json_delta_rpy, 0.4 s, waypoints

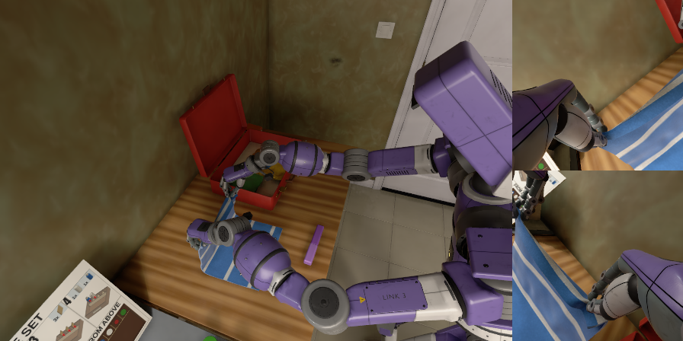R 727 -89 196, 20 9 -98, 89 40 22, 0, tips 18 42 124, 23 56 126, 4 54 124, -13 49 122. L 728 131 196, 22 -4 -97, -96 16 -23, 0, tips 13 -38 125, 21 -52 126, 4 -54 126, -13 -47 122. Base. Camera 346 592 1009, 28 -68 -67, -94 -35 -3

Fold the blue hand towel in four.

{"right": {"position": {"x": -39.9, "y": -1.6, "z": -27.8}, "rotation": {"roll": -1.6, "pitch": 3.4, "yaw": -1.3}, "thumb": {"thumb_x": -0.2, "thumb_y": 22.3, "thumb_z": -9.7}, "index": {"index_x": -2.5, "index_y": -15.1, "index_z": -6.3}, "middle": {"middle_x": 0.4, "middle_y": -4.1, "middle_z": -2.0}, "ring": {"ring_x": 0.0, "ring_y": -0.1, "ring_z": -0.1}}, "left": {"position": {"x": -45.8, "y": -0.7, "z": -28.1}, "rotation": {"roll": 0.5, "pitch": 4.2, "yaw": 0.2}, "thumb": {"thumb_x": 4.8, "thumb_y": -27.5, "thumb_z": -11.3}, "index": {"index_x": -1.5, "index_y": 16.8, "index_z": -7.0}, "middle": {"middle_x": 0.7, "middle_y": 8.0, "middle_z": -3.9}, "ring": {"ring_x": 0.0, "ring_y": 0.1, "ring_z": 0.0}}, "base": {"forward": 0.0, "left": 0.1, "turn_left": 0.0}}
